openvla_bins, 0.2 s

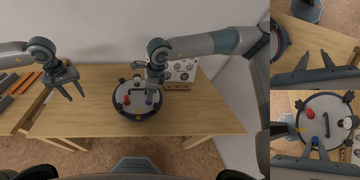R 79 39 528, 0 65 76, 28 -73 62, 26. L -312 35 529, 0 65 76, -89 35 -29, 52. Base. Camera 606, 0 -65 -76

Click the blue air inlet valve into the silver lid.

128 132 133 128 128 128 0 128 128 128 128 128 128 103 128 128 128
